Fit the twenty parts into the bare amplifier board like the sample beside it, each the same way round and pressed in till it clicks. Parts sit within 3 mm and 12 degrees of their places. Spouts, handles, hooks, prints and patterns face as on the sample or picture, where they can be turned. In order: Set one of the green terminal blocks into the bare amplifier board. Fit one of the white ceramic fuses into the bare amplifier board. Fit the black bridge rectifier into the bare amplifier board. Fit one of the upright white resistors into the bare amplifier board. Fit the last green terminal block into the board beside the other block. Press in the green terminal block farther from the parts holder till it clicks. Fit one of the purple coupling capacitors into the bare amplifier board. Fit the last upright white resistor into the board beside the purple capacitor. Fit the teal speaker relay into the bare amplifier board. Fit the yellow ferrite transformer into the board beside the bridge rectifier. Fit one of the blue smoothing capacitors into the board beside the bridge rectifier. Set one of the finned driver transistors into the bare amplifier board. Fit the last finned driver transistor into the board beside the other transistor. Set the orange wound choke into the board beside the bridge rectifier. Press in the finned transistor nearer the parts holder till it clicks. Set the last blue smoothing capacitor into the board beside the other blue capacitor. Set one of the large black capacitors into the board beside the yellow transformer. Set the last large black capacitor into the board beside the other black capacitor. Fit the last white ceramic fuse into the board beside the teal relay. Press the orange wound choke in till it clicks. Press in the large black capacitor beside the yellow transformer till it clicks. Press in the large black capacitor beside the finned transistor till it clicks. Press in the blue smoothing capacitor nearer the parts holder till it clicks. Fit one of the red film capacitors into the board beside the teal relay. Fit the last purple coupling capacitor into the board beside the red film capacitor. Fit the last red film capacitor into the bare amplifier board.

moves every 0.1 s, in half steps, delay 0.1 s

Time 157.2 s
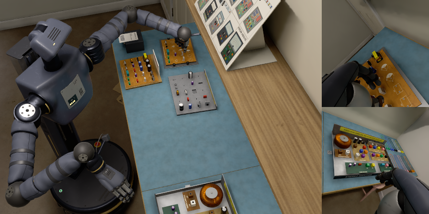C550 R442816414500600500587500451096t515488623i521606624m504606625r487607622l472604602e352803402 L513853651500600501511501401020t515471624i524435626m506436625r490460566l478461560e442790653

L531500392500500500500
Re500498500 L531500394e567488444
L531500394502498501500
L531498394
L529500393
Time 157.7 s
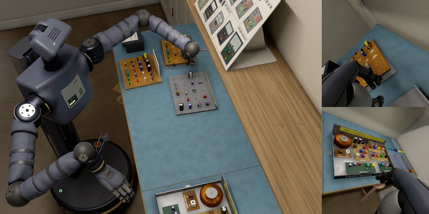C550 R442816414500600500587500451096t515488623i521606624m504606625r487607622l472604602e352803402 L522853621499600502512502401020t515471624i524435626m506436625r490460566l478461560e460787638

L529500393500500500500
L529500393501498498500
L531500394
L531500394e543502405
L529500393500498500500e538502398
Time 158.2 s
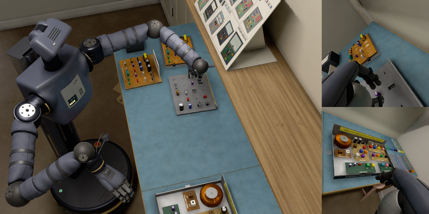C550 R442816414500600500587500451096t515488623i521606624m504606625r487607622l472604602e352803402 L530853591500600503514503401020t515471624i524435626m506436625r490460566l478461560e475788615

L530502396e529506393
L526512406500500500500e521510396
L523520422e511518411
L515520447e507518432
L509514468501500498500e500516460
